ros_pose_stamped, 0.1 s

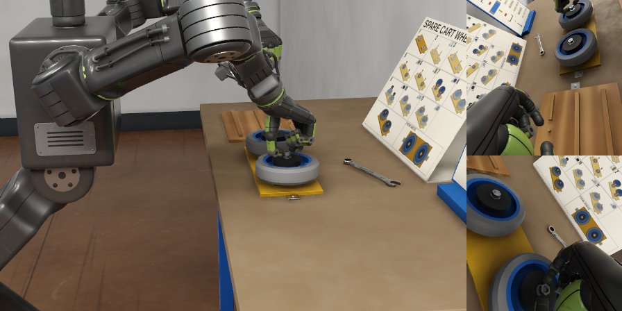R 427 -65 50, 0 0 -100, 82 57 0, 8, tips 17 31 106, 18 63 108, 6 43 74, -10 40 66, -22 39 59. L 425 369 120, -1 -1 -100, -50 86 0, 11, tips 17 -28 106, 17 -66 108, 6 -44 74, -9 -40 66, -21 -39 59. Base. Camera 206 -1455 508, 8 95 -31, 100 -9 -2
right_pose: {position: {x: 0.4270, y: -0.0654, z: 0.0500}, orientation: {x: 0.463, y: 0.886, z: -0.001, w: 0.002}}
right_gripper: {position: 0.0076}
right_thumb: {thumb_x: 0.0172, thumb_y: 0.0308, thumb_z: 0.1063}
right_index: {index_x: 0.0177, index_y: 0.0634, index_z: 0.1078}
right_middle: {middle_x: 0.0064, middle_y: 0.0435, middle_z: 0.0737}
right_ring: {ring_x: -0.0099, ring_y: 0.0404, ring_z: 0.0658}
right_little: {little_x: -0.0216, little_y: 0.0392, little_z: 0.0593}
left_pose: {position: {x: 0.4251, y: 0.3693, z: 0.1195}, orientation: {x: 0.261, y: -0.965, z: 0.003, w: 0.005}}
left_gripper: {position: 0.0115}
left_thumb: {thumb_x: 0.0174, thumb_y: -0.0284, thumb_z: 0.1062}
left_index: {index_x: 0.0174, index_y: -0.0660, index_z: 0.1076}
left_middle: {middle_x: 0.0059, middle_y: -0.0438, middle_z: 0.0740}
left_ring: {ring_x: -0.0095, ring_y: -0.0398, ring_z: 0.0656}
left_little: {little_x: -0.0210, little_y: -0.0394, little_z: 0.0593}
base: {forward: 0.0000, left: 0.0000, turn_left: 0.000}

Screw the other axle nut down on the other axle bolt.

right_pose: {position: {x: 0.4286, y: -0.0653, z: 0.0500}, orientation: {x: 0.339, y: 0.941, z: -0.002, w: 0.001}}
right_gripper: {position: 0.0077}
right_thumb: {thumb_x: 0.0170, thumb_y: 0.0313, thumb_z: 0.1064}
right_index: {index_x: 0.0177, index_y: 0.0632, index_z: 0.1077}
right_middle: {middle_x: 0.0057, middle_y: 0.0438, middle_z: 0.0735}
right_ring: {ring_x: -0.0099, ring_y: 0.0404, ring_z: 0.0662}
right_little: {little_x: -0.0209, little_y: 0.0390, little_z: 0.0593}
left_pose: {position: {x: 0.4253, y: 0.3698, z: 0.1193}, orientation: {x: 0.261, y: -0.965, z: 0.003, w: 0.005}}
left_gripper: {position: 0.0116}
left_thumb: {thumb_x: 0.0179, thumb_y: -0.0280, thumb_z: 0.1066}
left_index: {index_x: 0.0173, index_y: -0.0658, index_z: 0.1074}
left_middle: {middle_x: 0.0058, middle_y: -0.0431, middle_z: 0.0736}
left_ring: {ring_x: -0.0095, ring_y: -0.0399, ring_z: 0.0650}
left_little: {little_x: -0.0217, little_y: -0.0395, little_z: 0.0587}
base: {forward: 0.0002, left: 0.0002, turn_left: 0.000}
